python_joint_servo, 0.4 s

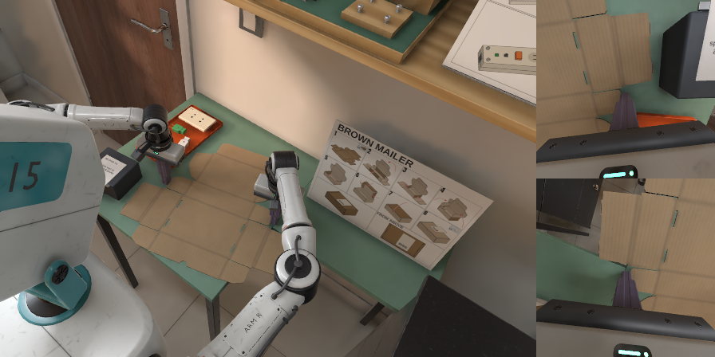R joints 90 8 -96 51 -87 86 -152, 593 -78 16, 0 -2 -100, -27 96 -2, 0. L joints 90 49 -94 94 -91 87 -119, 492 271 14, -1 2 -100, -28 96 2, 0. Torso joints 273. Base. Camera 68 -341 955, 53 31 -79, 60 -80 9
right.servo_j([1.577, 0.138, -1.680, 0.895, -1.514, 1.498, -2.660])
right.gripper.move(0.000)
left.servo_j([1.569, 0.860, -1.646, 1.642, -1.586, 1.512, -2.075])
left.gripper.move(0.000)
torso.move(0.273)
base.move(0.000, 0.000, 0.000)

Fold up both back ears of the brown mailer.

right.servo_j([1.617, 0.123, -1.656, 0.897, -1.486, 1.538, -2.651])
left.servo_j([1.610, 0.841, -1.614, 1.636, -1.546, 1.556, -2.068])
